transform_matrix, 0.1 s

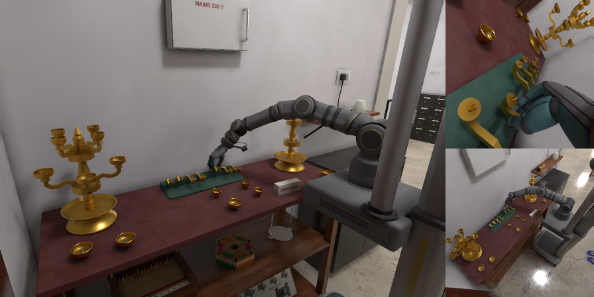R 608 281 54, 24 0 -97, 0 100 0, 4, tips 13 31 104, 20 48 105, 6 48 105. Base. Camera -350 845 523, 80 -51 -32, -53 -85 1
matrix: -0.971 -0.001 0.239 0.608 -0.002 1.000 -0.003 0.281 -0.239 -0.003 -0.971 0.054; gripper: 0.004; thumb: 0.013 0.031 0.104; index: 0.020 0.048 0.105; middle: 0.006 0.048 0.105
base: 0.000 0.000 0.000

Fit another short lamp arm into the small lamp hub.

matrix: -0.971 -0.001 0.239 0.607 -0.002 1.000 -0.003 0.281 -0.239 -0.004 -0.971 0.074; gripper: 0.000; thumb: 0.014 0.039 0.102; index: 0.019 0.043 0.103; middle: 0.005 0.044 0.103
